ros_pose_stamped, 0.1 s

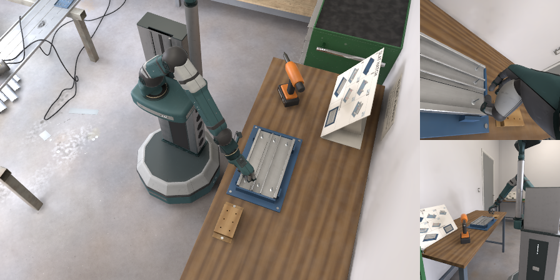R 254 580 92, 3 8 -100, 34 94 8, 5, tips 18 32 107, 18 62 109, 6 43 75. Base. Camera 932 812 1542, -45 -27 -85, -47 88 -3
pose: {position: {x: 0.2543, y: 0.5798, z: 0.0919}, orientation: {x: 0.172, y: 0.984, z: 0.041, w: 0.008}}
gripper: {position: 0.0052}
thumb: {thumb_x: 0.0178, thumb_y: 0.0325, thumb_z: 0.1068}
index: {index_x: 0.0179, index_y: 0.0619, index_z: 0.1090}
middle: {middle_x: 0.0063, middle_y: 0.0434, middle_z: 0.0747}
base: {forward: 0.0000, left: 0.0000, turn_left: 0.000}

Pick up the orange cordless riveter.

gripper: {position: 0.0458}
thumb: {thumb_x: 0.0168, thumb_y: 0.0015, thumb_z: 0.1248}
index: {index_x: 0.0189, index_y: 0.0959, index_z: 0.1260}
middle: {middle_x: 0.0043, middle_y: 0.0654, middle_z: 0.1167}
base: {forward: 0.0001, left: 0.0000, turn_left: 0.000}
